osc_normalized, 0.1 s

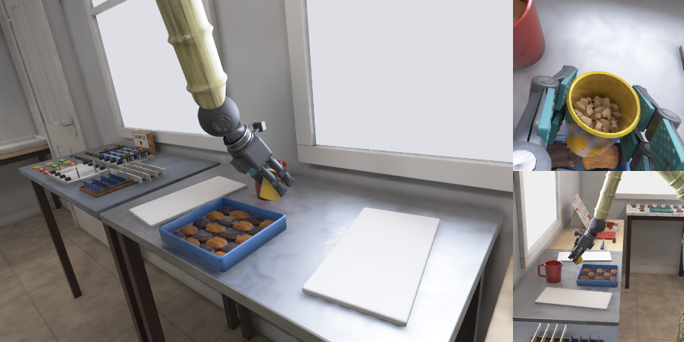R 756 -201 102, 56 -10 -82, -19 -98 -1, 53. Base. Camera 193 -710 391, 67 68 -32, 68 -73 -12

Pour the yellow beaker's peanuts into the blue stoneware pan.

[-0.145, 0.019, -0.009, 0.021, 0.093, 0.000, 0.13, 0.000, 0.000, 0.000]
